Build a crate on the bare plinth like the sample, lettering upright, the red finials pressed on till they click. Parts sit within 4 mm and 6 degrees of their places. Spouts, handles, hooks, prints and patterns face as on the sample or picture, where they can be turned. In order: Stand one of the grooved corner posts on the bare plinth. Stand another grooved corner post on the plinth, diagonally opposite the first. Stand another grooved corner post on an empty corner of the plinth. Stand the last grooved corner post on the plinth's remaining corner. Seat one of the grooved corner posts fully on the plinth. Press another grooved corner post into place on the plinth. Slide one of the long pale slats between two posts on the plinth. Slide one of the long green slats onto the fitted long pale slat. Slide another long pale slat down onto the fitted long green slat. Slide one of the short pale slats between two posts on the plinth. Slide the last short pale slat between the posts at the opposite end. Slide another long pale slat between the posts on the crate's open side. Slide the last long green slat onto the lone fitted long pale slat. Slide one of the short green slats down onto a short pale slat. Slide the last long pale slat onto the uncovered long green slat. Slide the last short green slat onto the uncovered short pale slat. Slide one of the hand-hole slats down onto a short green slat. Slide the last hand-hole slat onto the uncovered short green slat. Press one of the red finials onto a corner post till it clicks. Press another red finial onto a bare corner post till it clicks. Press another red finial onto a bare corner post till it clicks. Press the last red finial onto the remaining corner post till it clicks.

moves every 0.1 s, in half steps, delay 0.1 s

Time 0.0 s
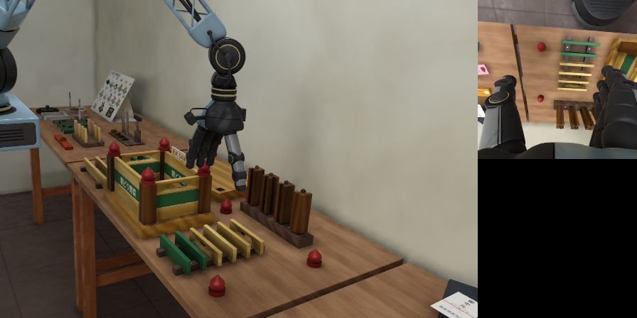C518 R498596503500600500444500583152t500408676i530590678m500590678r470590678e413448499

hold
Ri500503499r500503499
Ri500513494r500513494
Ri500520490r500520490
Ri500528482r500528482
Ri500522485r500522485
Ri500515489r500515489
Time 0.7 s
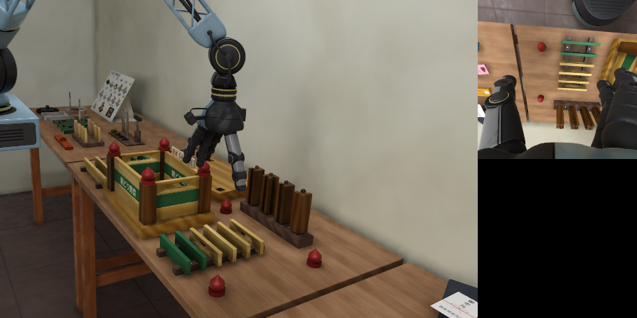C518 R498596503500600500444500583152t500407676i530613666m500590678r470613666e413448499

Ri500508494r500508494
hold
hold
R500496500t500504500m500497500
R500492500t500507500m500493500
R500492500t500510500m500490500
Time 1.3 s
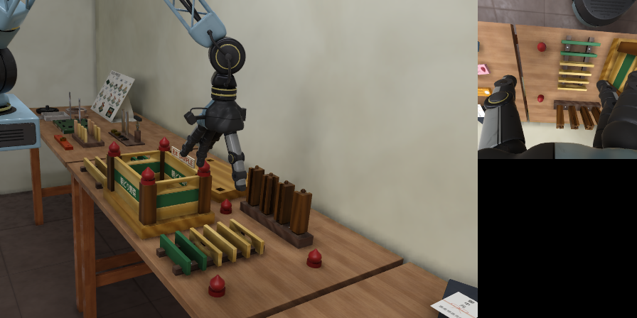C518 R498595503500600500444500583152t500411676i530625657m500587679r470625657e413448499

Rt500511500m500489500
Rt500510499m500490499
Rt500508499m500490499
Rt500506499m500490499
Rt500506500m500489500
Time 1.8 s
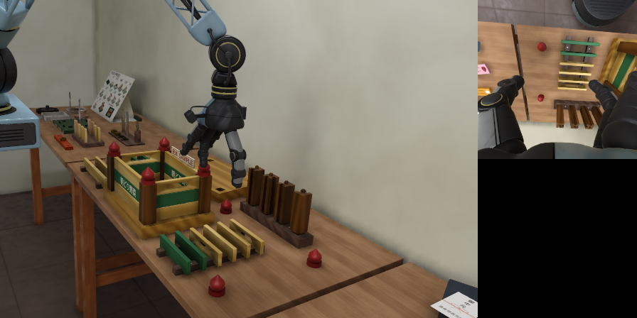C518 R498595503500600500444500583124t500424676i530625657m500571678r470625657e413448499

Rt500507500m500489500 B502500500
Rt500508500m500488500 B511500500
Rt500508500m500488500 B523500500
Rt500509500m500488500 B529500500
Rt500509500m500488500 B522500500
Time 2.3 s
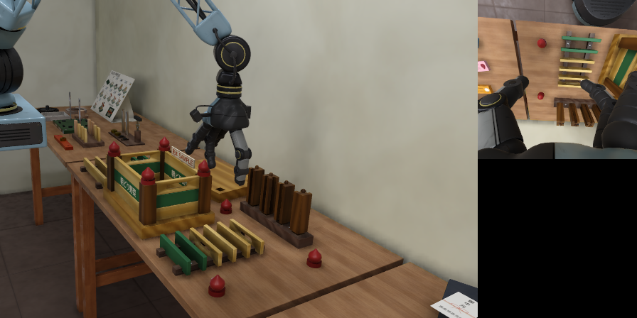C518 R503594506500600500444500583098t500433676i530625657m500554678r470625657e416447501

Rt500509500m500488500
Rt500509500m500488500
Rt500509500m500495500
Rt500509500m500495500
Rt500510500m500497500
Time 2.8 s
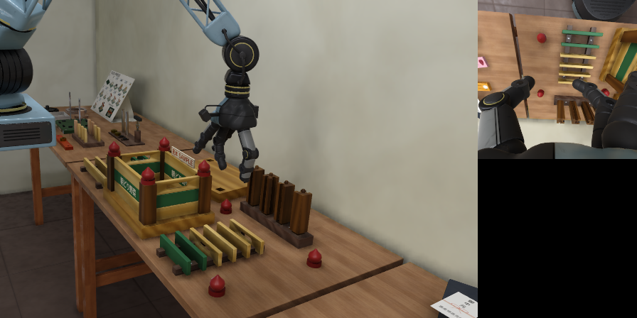C518 R506595508500600500444500583071t500445676i530625657m500540678r470625657e421448504

Rt500511500
Rt500512500
Rt500502500i500499501m500495500r500499501
Rt500508499i500496503m500484497r500496503
Rt500502500i500499500m500500501r500499500
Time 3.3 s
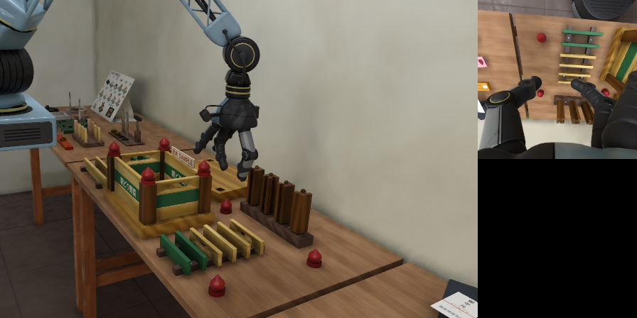C518 R506595508500600500444500583055t500457676i530625657m500535678r470625657e421448504

R501500501i500501499m500501500r500501499
R505502512500506500500t500502500m500508501
R510504526500516500500
R521508554500530500500
R531512577500544500500
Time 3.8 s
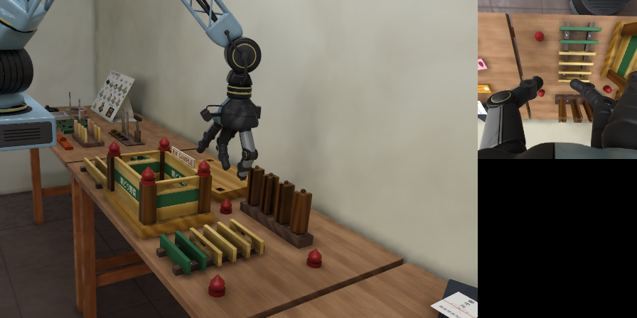C518 R508595512500600500450500587052t500460676i530625657m500536678r470625657e422448506

R540516598500556500500
R543518604500562500500
R544520609500564500500
R544520609500564500500
R544520609500564500500
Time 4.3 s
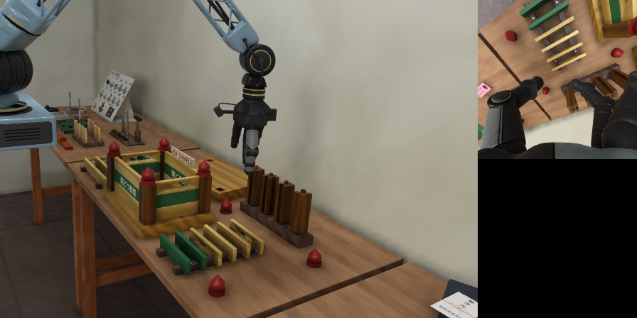C518 R518600537500600500500500600052t500461676i530625657m500536678r470625657e432453522

R547520609499564499500
R545520607499562499500
R544522609499562499500
R544524609500564497500
R545526607501564499500
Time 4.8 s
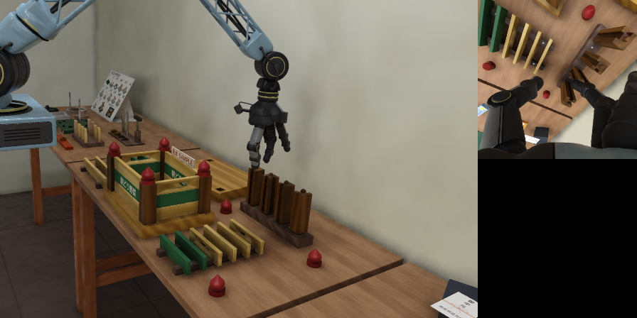C518 R530605565500600499554501584052t500461676i530625657m500536678r470625657e442462544

R543528604501556499500
R540530596500546500500
R530532575499530499500
R520534549500516497500
R509530522501506499500
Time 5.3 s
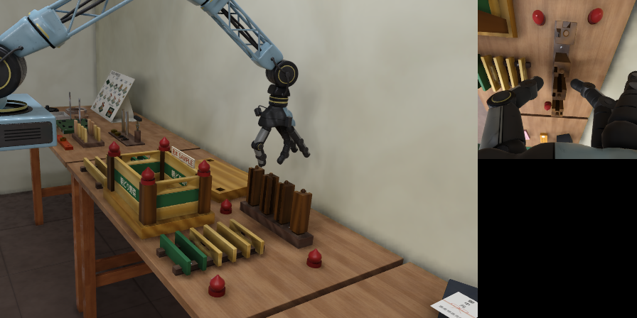C518 R541614589500600499583501555052t500461676i530625657m500536678r470625657e450477565

R504520504501502499500
R499512499
hold
hold
R500498500
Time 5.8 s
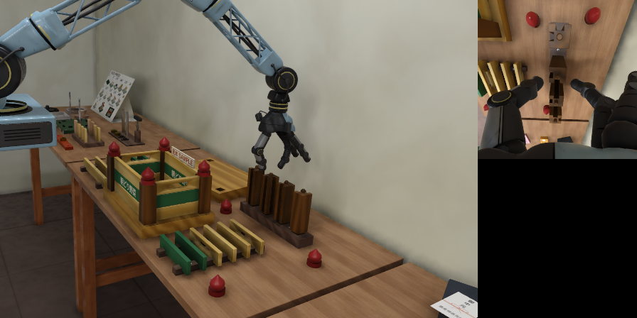C518 R541616590500600499584500554052t500461676i530625657m500536678r470625657e451479565

hold
R500506503
R500514503
R499526501501498499500
R500532500
R499538499
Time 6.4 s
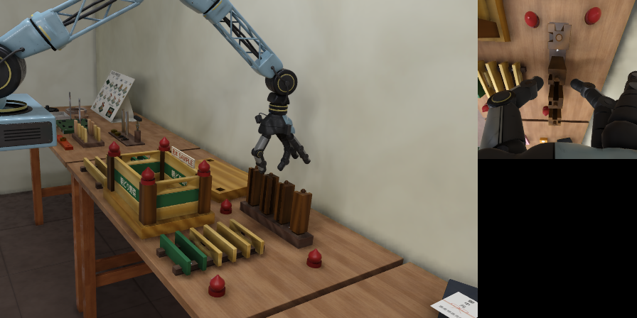C518 R541619590500600500584500555052t500461676i530625657m500536678r470625657e452480566

R500540500t500501500m500499500
R499532501t500505500m500496500
R500518500500500500500t500508500m500492500
R500508500t500511500m500490500
Rt500505500m500497500
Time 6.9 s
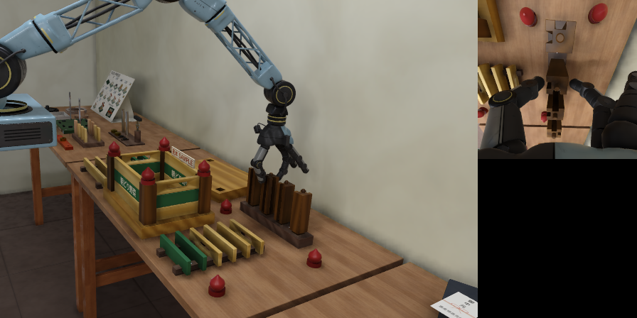C518 R541627590501600500584500555045t500464676i530625657m500533678r470625657e454485566

Rt500506499i500497502m500491498r500497502
Rt500514496i500493506m500478493r500493506
Rt500522492i500493506m500465486r500493506
Rt500524491i500492506m500465485r500492506
Rt500526490i500492506m500465484r500492506
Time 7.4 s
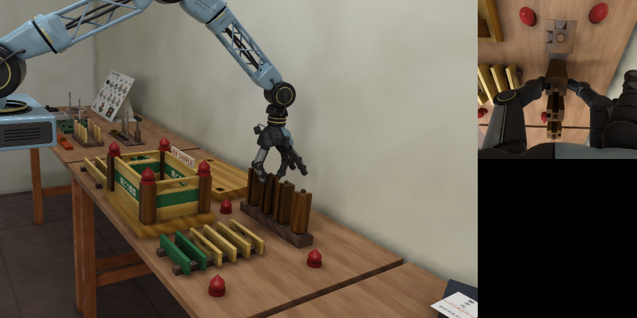C518 R541628590500600500584500555032t500470676i530620661m500526677r470620661e455485566

Ri500492506r500492506
Rt500525491i500492505r500492505
Ri500492505r500492505
R500496500t500524491i500492505m500464484r500492505
R500486500i500492505r500492505
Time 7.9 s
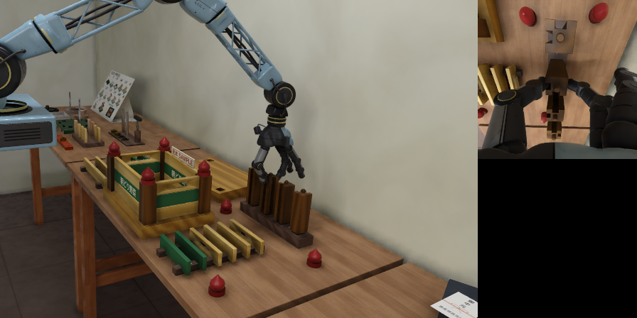C518 R541628590500600500584500555031t500472675i530607670m500526677r470607670e455485566

R500472500i500492505r500492505
R500444500
R500416500500498500500
R499392501500492500500
R496384504500486500500i500500499r500501499
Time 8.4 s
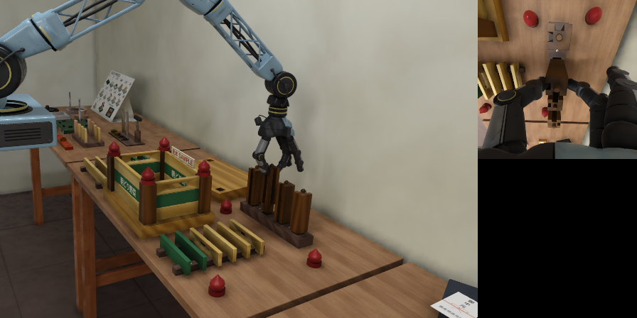C518 R541618590501600500583500555031t500472675i530598676m500526677r470598676e451479565

R493382507500478500500
R488382511499470501500
R481386520499466501500i500497501r500498500
R471396531499464501500
R458424546500464500500r500496501
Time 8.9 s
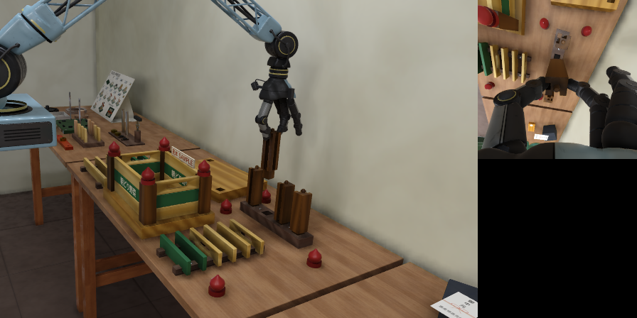C518 R539588593501600500570499572031t500472675i530597675m500526677r470598675e441465561

R444454561501464501500
R432490571499462501500
R425516581499462501500
R422530584499464501500
R421530582501464501500
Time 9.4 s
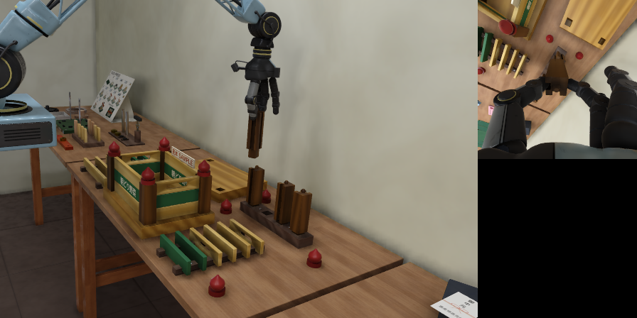C518 R524579609501600500542500591031t500472675i530595676m500526677r470594676e431456563

R422528581501464501500
R421528582500464500500
R422528584500464500500
R420528585500464500500
R422528581501464501500
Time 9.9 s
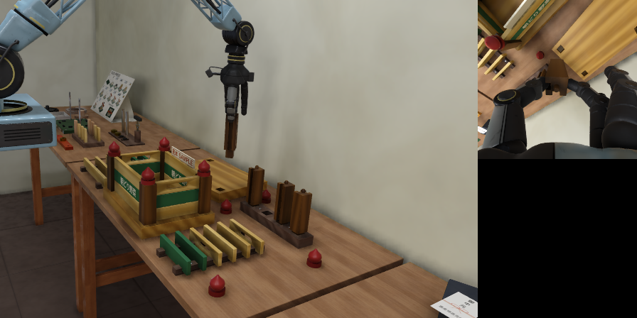C518 R504587630501600500511500599031t500472675i530595676m500526677r470594676e427455571

R421530582501464501500
R423530582500462500500
R421528582500464500500
R421528582500464500500
R421530582501464501500
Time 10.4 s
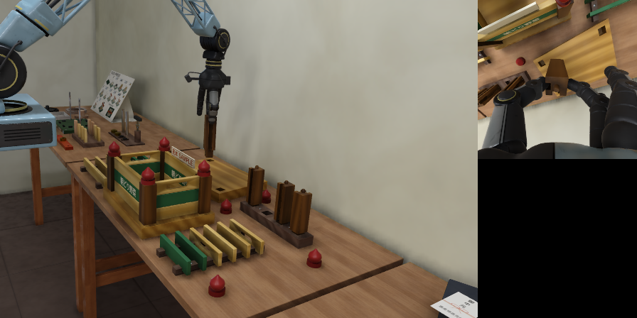C518 R482595654500600499476501597031t500472675i530595676m500526677r470594676e423458583

R423530582501464501500
R423528582503464500500
R422528581501464499500
R422530581500464500500
R427536577500470500500
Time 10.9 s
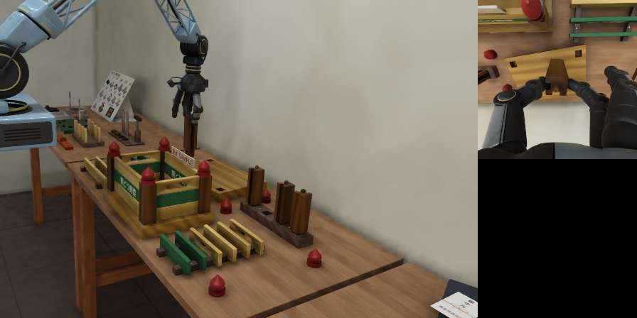C518 R464602673500600500448500586031t500472675i530595676m500526677r470594676e421462592

R434544570503476500500
R452548548503486500500
R475546526
R494536508500498500500
R499522501
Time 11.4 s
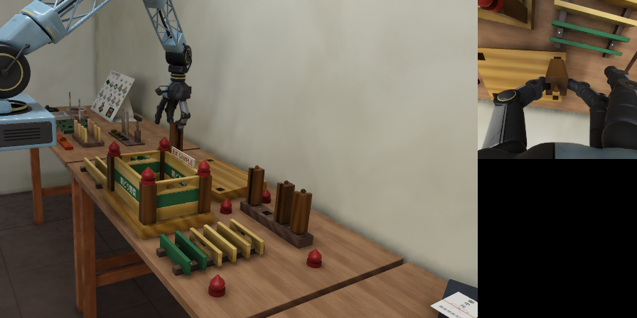C518 R450613688500600500434500575031t500472675i530595676m500526677r470594676e420471604

R500510497
hold
hold
R500498500
hold
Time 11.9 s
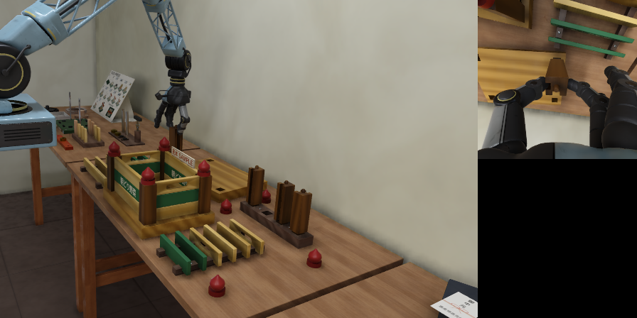C518 R450617688500600500433500575031t500472675i530595676m500526677r470594676e421472605

R500502500
R501504499
R503508497
R503510497
R500518497
R499524499
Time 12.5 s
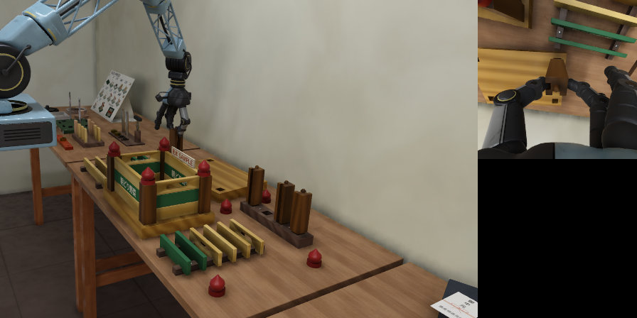C518 R451619688500600500433500575031t500472675i530595676m500526677r470594676e421473606

R500528500
R501530499
R500538497
R500542497500500500500
R500540497
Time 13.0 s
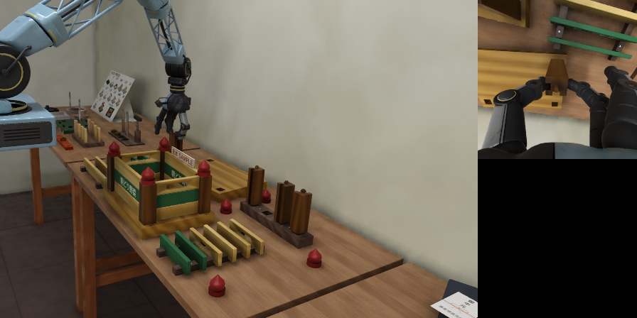C518 R450624688500600500433500575030t500472675i530595676m500526677r470594676e422476608

R500538497
R500534497
R500530500
R500526497
hold
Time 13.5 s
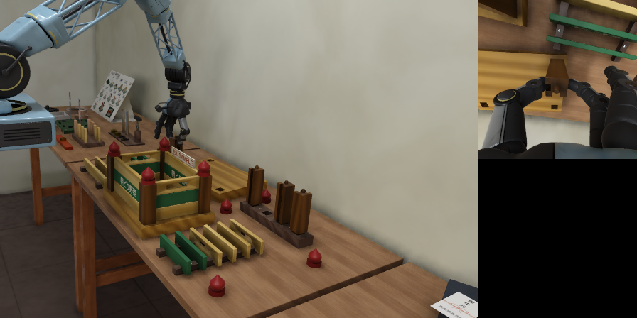C518 R451629688501600501433500575030t500473675i530595676m500526677r470594676e423480610

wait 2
R500512497
R500504497t500517494m500472489
R500504497t500506498m500490497
R500504497t500499500m500499500
Rm500500501
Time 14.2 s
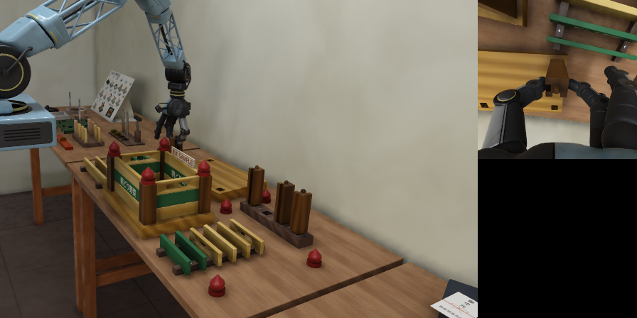C518 R451629688501600501433500575031t500472675i530595676m500527677r470594676e423479609

Rm500499500
Rt500499500m500499500
Rt500497500i500502499m500501499r500502499
Rt500492500i500511494m500506499r500511495
Rt500490501i500517491m500509500r500516491
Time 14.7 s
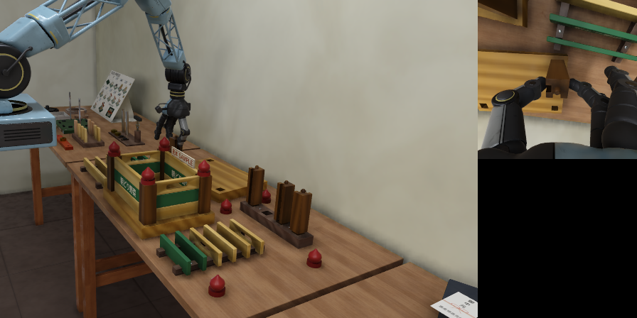C518 R451629688500600500433500575037t500469675i530595676m500530678r470595676e423480609

Rt500493501i500517490m500507500r500521488
Ri500515490m500503501r500519487
Ri500513490r500514490
R500496500i500510492r500508493
R500484500i500507494
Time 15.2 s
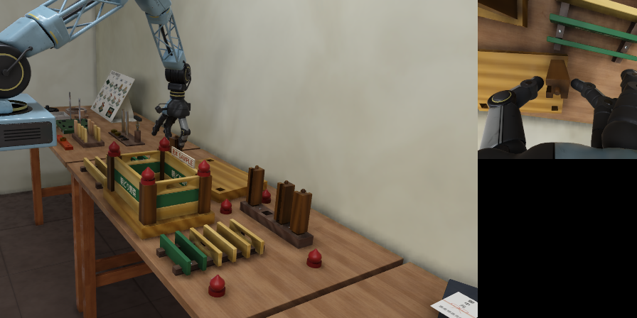C518 R451629688500600500433500575052t500461676i530619661m500537678r470621660e423480609

R500470500i500504497r500502498
R502448496r500502499
R509434489
R533440468
R555460445500502500500
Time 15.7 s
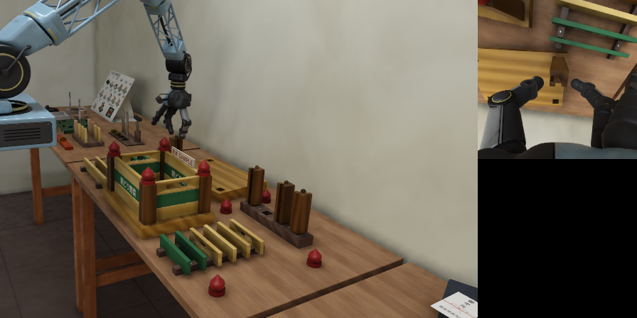C518 R452618687501600501433500575052t500461676i530625657m500537678r470625656e422474605

R573478426500504500500
R582488418499504501500
R584492414499506501500
R584494414
R584494414500506500500
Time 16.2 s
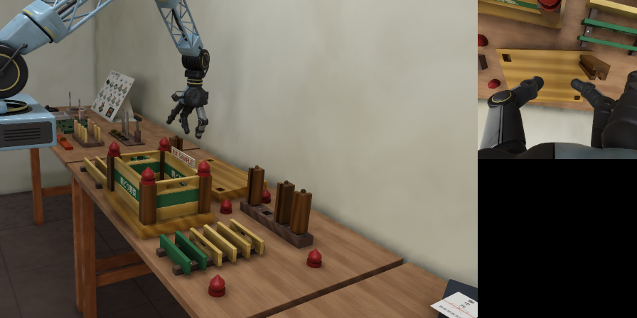C518 R471613667500600500436500577052t500461676i530624657m500537678r470625657e428468592

R585494415500506500500
R587494414500506500500
R587494414499504499500
R585494415499506499500
R585496415
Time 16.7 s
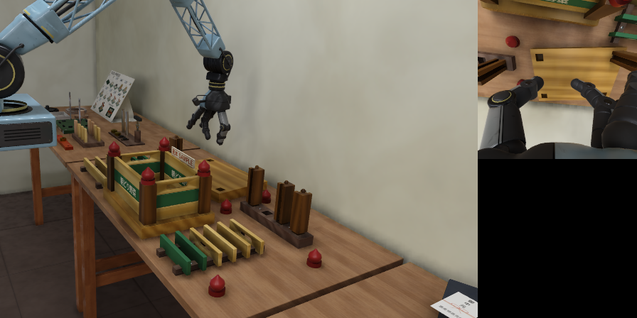C518 R493612645501600500439500580052t500461676i530624657m500537678r470625657e436467577

R585498415500506500500
R585498412500506500500
R584498414500506500500
R585500415499506499500
R584502417
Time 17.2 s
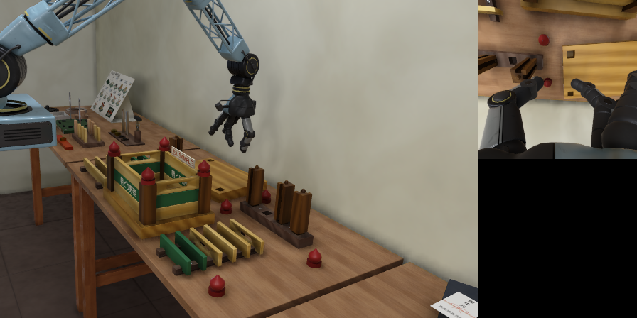C518 R514611622500600500444500583052t500461676i530624657m500537678r470625657e444470564

R578506422499504499500
R560516438
R539522460500502500500
R518524481
R506518495
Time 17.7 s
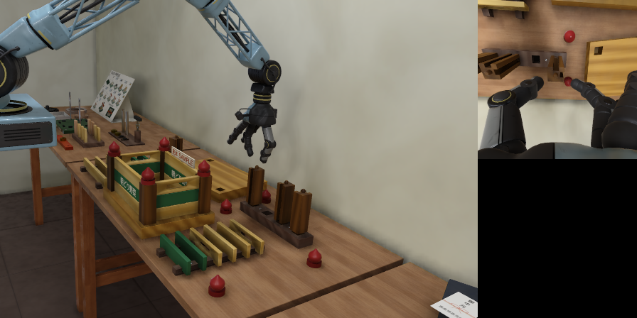C518 R530615607500600500446500584052t500461676i530624657m500537678r470625657e452477555

R500510500
hold
hold
hold
R500514500
R501530501
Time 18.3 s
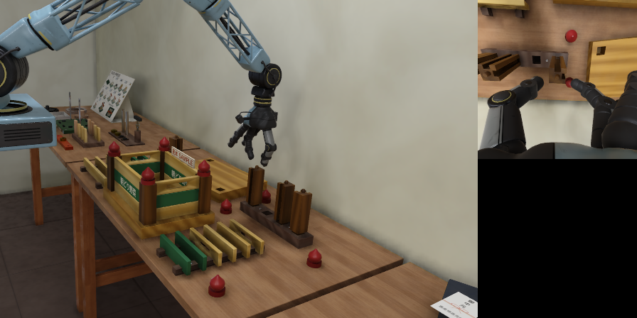C518 R530616606501600500446500584052t500461676i530624657m500537678r470625657e453478555

R501548501
R501552501t500502500m500498500
R499542501t500505500m500494500
R499526501t500509500m500491500
R500510500t500511500m500489500
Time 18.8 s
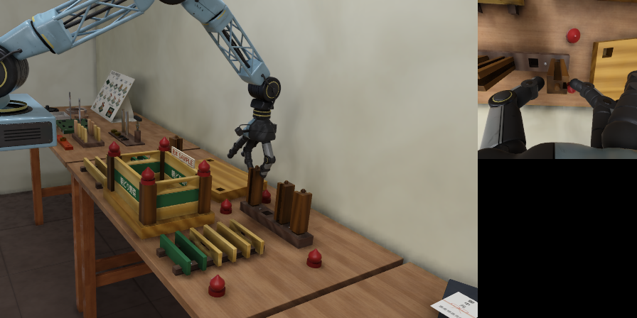C518 R530628607500600500446500584044t500465676i530624657m500532678r470625657e456484557

Rt500502500m500496499
Rt500510497i500496504m500484495r500497502
Rt500518494i500493506m500472489r500494505
Rt500525490i500493506m500464484r500493506
Rt500524491i500492506r500492506
